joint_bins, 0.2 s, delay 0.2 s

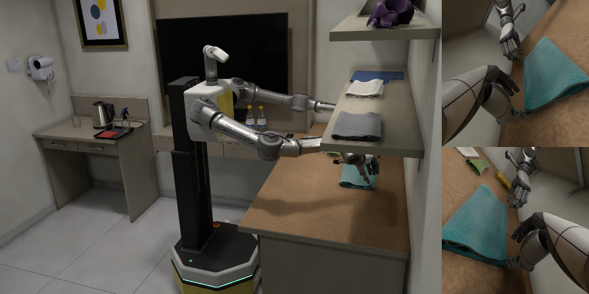R joints 67 31 -56 55 102 -42 -60, 853 -80 60, 33 18 -93, 24 93 27, 44, tips 14 21 134, 25 81 136, 7 81 135, -11 81 132. L joints 65 34 -48 51 105 -51 -70, 854 162 59, 32 -18 -93, -23 94 -26, 44, tips 14 -21 134, 25 -81 136, 6 -81 135, -12 -82 131. Torso joints 681. Base. Camera 872 -1828 887, -37 86 -36, 93 37 -7

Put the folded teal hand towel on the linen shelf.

127 125 131 123 130 125 121 121 128 127 128 128 129 128 128 129 128 128 129 128 127 126 129 124 129 127 124 115 128 129 128 128 127 128 128 127 128 128 127 128 128 128 128 128
